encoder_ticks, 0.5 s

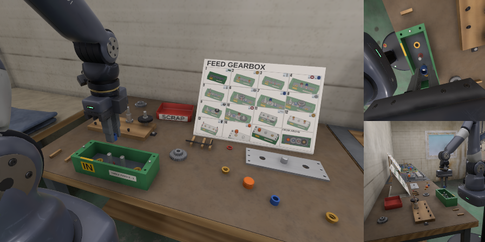R joints -3 13 122 1 45 92, 330 15 119, 0 1 -100, 100 1 0, 18. Torso joints 542. Base. Camera -19 -273 394, 85 24 -48, 28 -96 2
2018,2192,3433,2057,2564,3092,18,542,0,0,2048

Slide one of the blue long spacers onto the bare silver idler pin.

2082,2227,3469,2049,2493,3033,0,542,0,0,2048
